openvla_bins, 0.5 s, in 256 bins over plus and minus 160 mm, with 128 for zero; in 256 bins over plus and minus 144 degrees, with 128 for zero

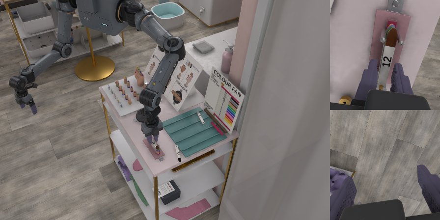R -836 -7 1971, 0 70 71, -86 -36 36, 94. L -62 149 1616, 0 70 72, -87 35 -34, 24. Base. Camera 2097, 0 -70 -71

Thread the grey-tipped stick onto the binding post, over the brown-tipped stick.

128 128 128 128 128 128 255 153 107 131 128 142 142 65 128 128 128
